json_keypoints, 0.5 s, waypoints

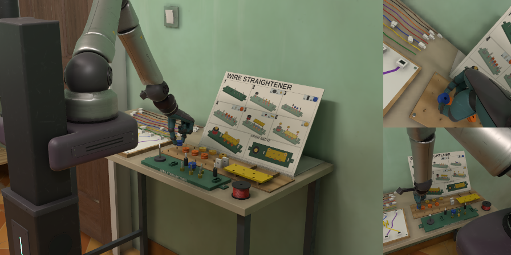R 555 199 40, 0 0 -100, 100 1 0, 11, tips 15 28 124, 15 64 126, 7 44 68, -9 40 61, -21 39 55. Base. Camera -634 -1068 632, 67 68 -30, 71 -70 0
{"arm": {"points": [554.8, 199.4, 160.4, 539.6, 199.3, 40.4, 570.6, 199.6, 40.4], "thumb": [15.2, 28.2, 124.2], "index": [15.0, 64.2, 125.6], "middle": [6.6, 44.1, 68.1], "ring": [-9.5, 40.3, 60.7], "little": [-20.8, 39.4, 54.7]}, "base": [0.0, 0.0, 0.000]}

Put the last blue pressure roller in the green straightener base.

{"arm": {"points": [495.5, 78.1, 190.6, 485.6, 78.1, 70.6, 505.6, 78.3, 70.6], "thumb": [15.9, 36.6, 122.6], "index": [16.0, 55.9, 123.5], "middle": [6.6, 44.1, 64.7], "ring": [-10.0, 40.8, 58.4], "little": [-20.9, 40.3, 52.3]}}
